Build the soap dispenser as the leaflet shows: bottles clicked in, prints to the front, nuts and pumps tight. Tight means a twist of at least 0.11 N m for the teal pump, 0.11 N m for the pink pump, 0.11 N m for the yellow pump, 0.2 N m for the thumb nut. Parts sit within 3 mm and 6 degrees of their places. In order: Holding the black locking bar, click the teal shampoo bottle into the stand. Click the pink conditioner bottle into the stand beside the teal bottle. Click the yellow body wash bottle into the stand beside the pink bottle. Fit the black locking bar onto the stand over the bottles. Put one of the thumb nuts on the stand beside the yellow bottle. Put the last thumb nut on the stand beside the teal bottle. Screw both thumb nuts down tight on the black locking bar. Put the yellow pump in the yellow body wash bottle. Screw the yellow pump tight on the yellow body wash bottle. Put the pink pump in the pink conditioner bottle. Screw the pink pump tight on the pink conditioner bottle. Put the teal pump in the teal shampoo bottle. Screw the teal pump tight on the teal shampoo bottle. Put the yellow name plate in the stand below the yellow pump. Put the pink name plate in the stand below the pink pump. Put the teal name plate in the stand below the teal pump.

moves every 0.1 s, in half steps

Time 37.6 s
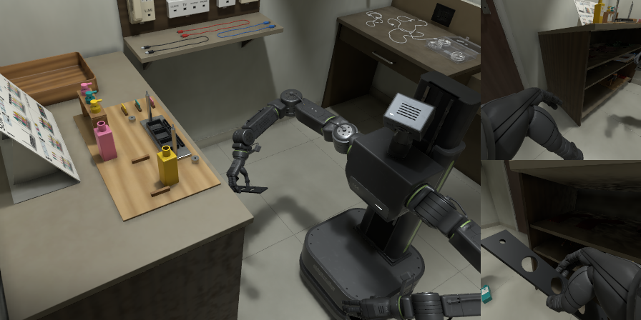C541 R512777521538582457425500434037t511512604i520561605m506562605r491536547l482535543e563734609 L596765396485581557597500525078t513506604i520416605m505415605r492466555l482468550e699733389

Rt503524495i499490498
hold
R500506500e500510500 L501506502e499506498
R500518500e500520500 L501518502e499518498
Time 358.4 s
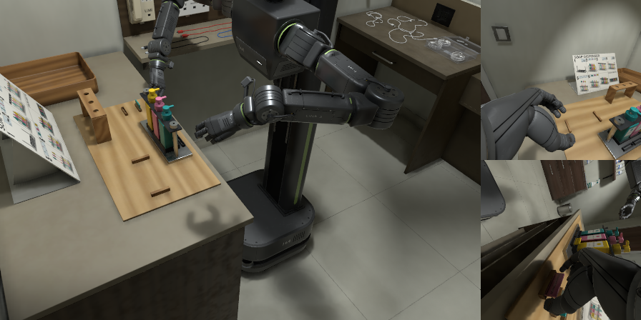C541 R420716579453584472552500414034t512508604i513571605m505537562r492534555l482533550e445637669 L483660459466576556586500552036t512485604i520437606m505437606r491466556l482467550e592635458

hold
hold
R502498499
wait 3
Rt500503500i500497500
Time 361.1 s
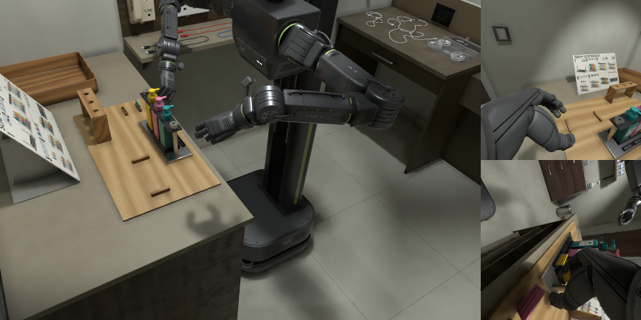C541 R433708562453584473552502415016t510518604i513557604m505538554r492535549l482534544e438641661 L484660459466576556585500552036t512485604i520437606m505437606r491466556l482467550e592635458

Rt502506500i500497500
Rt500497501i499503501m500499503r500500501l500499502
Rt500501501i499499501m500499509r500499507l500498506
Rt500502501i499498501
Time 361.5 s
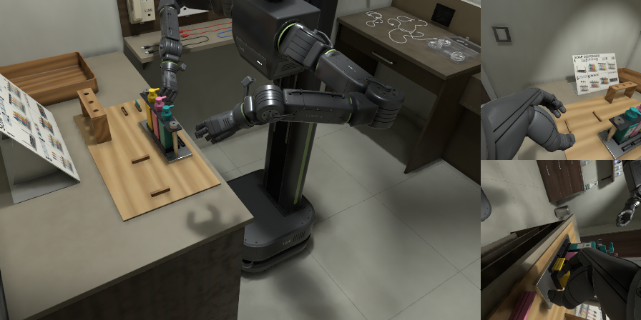C541 R436707559454584472552500415013t512521604i512557605m505536559r492534552l482533547e437642659 L484660459466576556586500552036t512485604i520437606m505437606r491466556l482467550e592636458

Ri500496500
Rt500505500i500495500
Rt500505500i501495500
Rt500505500i501495500
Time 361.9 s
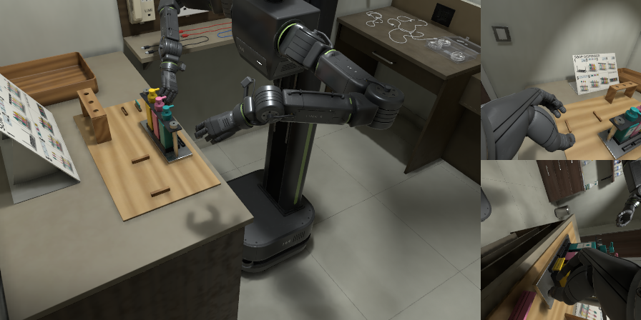C541 R435707559454584472552500415006t512526604i513552605m505537563r492534555l482532550e437642659 L483660458466576556586500552036t512485604i520437606m505437606r491466556l482467550e592635458

Rt500504500i501495500
Rt500505500i500495500
Rt500505500i500495500
Rt500505500i500495500
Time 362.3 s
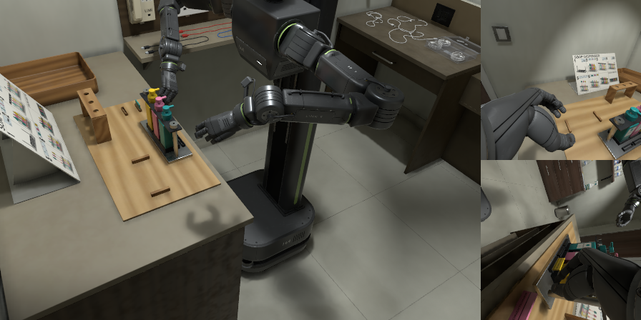C541 R435707559454584472552500415000t513532605i514545606m505537563r492534555l482532550e437642659 L483660459466576556586500552036t512485604i520437606m505437606r491466556l482467550e592635458

Rt500505500i501496499
Rt500503499i501496499
Rt501508497i502491497m500500498r500500499l501501499
Rt500506499i500496499m500500497r500500497l501501498
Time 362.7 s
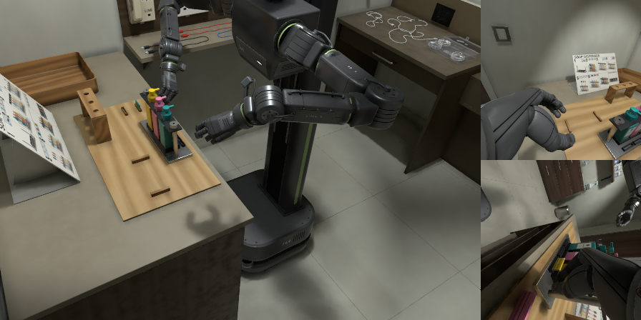C541 R435707559454584472552500415000t513533605i515542605m505537562r492534555l482533550e437642659 L483660459466576556586500552036t512485604i520437606m505437606r491466556l482467550e592635458

Rt500507498i500495498
Ri500496499m500500497l500500498
Rt501504499i501499500m500500499
Ri501500500m500500501r500500501l500500501
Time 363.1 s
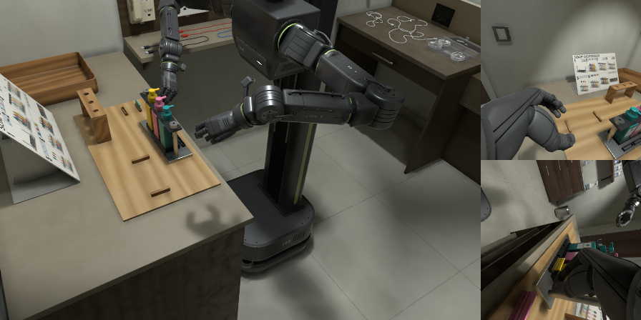C541 R435707559454584472552500415000t512534605i514543605m505537559r492534552l482533547e437642659 L483660459466576556586500552036t512485604i520437606m505437606r491466556l482467550e592635458

Rt501507498i501496498m500500501l500500501
Rt500506498r499500500
Rt500505498i500498499
Rt500502499i499501500r500500501
Ri500502500m500500501l500500501
Rt501503499i500501500m500500502r500500502
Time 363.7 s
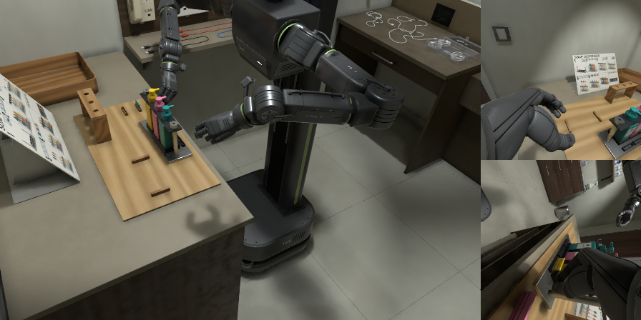C541 R435707559454584472552500415000t512533605i515542605m505537561r492534554l482533549e437642659 L483660459466576556586500552036t512485604i520437606m505437606r491466556l482467550e592635458

Rt501504499
Rr500500501
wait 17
Rm500500499
hold
Rr500500499
hold
hold
Rt500504498i500500499
Rt501505498i501499499
hold
Rm500500499l501500499
hold
hold
Rt500504499i499500500
hold
Ri500500499
Rt501506498i501498499m500500499r500500499
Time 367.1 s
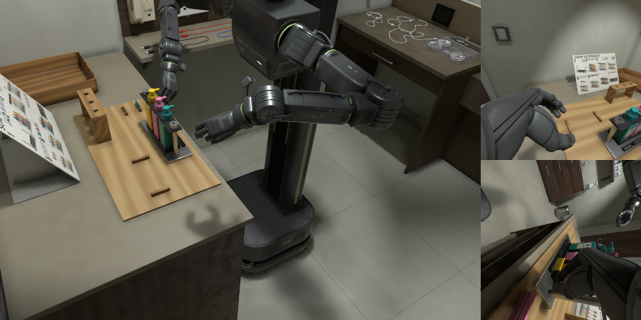C541 R435707559454584472552500415000t511533604i515542605m505537560r492534554l483533548e437642659 L483660459466576556586500552036t512485604i520437606m505437606r491466556l482467550e592635458

Rt501504498i501499499l500500499
R501500506497498504500t500491501i499512502m500500501l500500501
R501500511496496506500t500475501i498529502m500500502r500500502
R499500516493492510500t500468500i498536501m500500503r500500502
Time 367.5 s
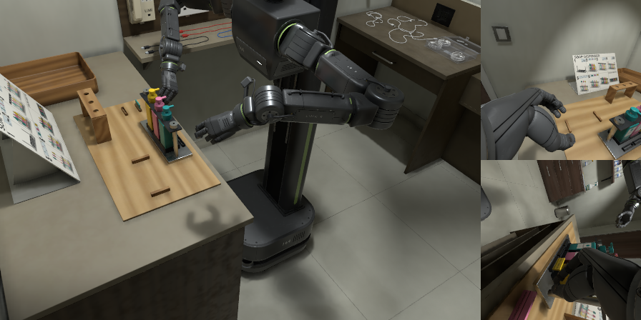C541 R435707559453583471553500415000t512530605i515545606m505537560r492534553l482533548e437642660 L483660458466576556586500552036t512485604i520437606m505437606r491466556l482467550e592635458

R498500519493490512500i498529499l500500501
R496500524490488516500t501487498i499516497r500500501
R495502527489488519500t501496499i500507497
R497504530487486519500i500502498
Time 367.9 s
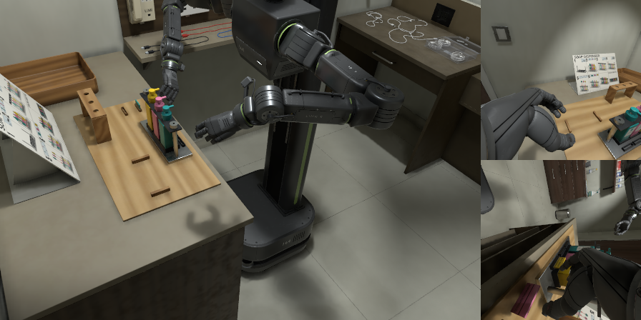C541 R434707563448577463558500419042t512502604i513576607m505537562r492534555l482533549e441641664 L483660459466576556586500552036t512485604i520437606m505437606r491466556l482467550e592635458

R495504531485486520500
R495504531485486520500
R496502529486486518500t500501500
R496502524487488515500i499499500
